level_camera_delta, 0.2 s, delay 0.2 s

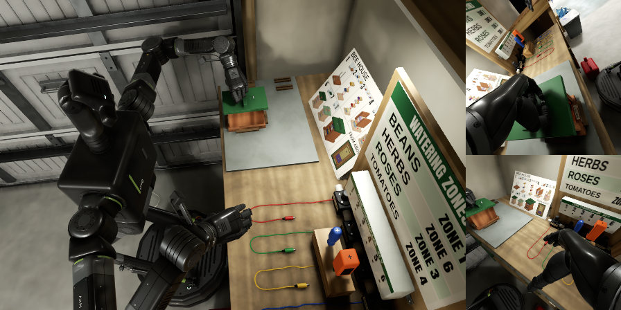R -96 757 335, -16 87 47, 95 0 32, 96, tips 15 -12 123, 21 106 124, 4 106 125, -13 107 122, -28 104 102. L -71 874 889, 4 99 -11, -32 12 94, 8, tips 18 -29 106, 18 -60 108, 6 -43 71, -10 -41 63, -21 -39 57. Base. Camera 1015, -8 81 58, 100 9 0

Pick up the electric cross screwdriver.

R500500500t500500500 L500487500500500500503t500500501i500496500m500500502r500500502l500500502 B500500500
